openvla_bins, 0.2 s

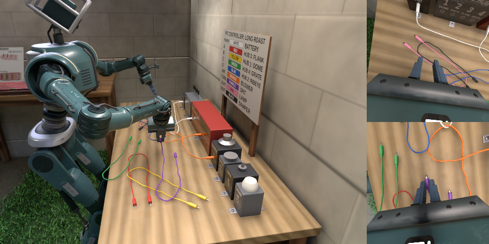R -102 75 1113, -9 67 73, 98 -7 18, 10. L -177 -184 1531, 39 82 42, 17 39 -91, 26. Base. Camera 579, 1 -92 -40

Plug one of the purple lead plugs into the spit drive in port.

144 133 101 127 159 141 0 128 128 128 128 128 128 61 128 128 128
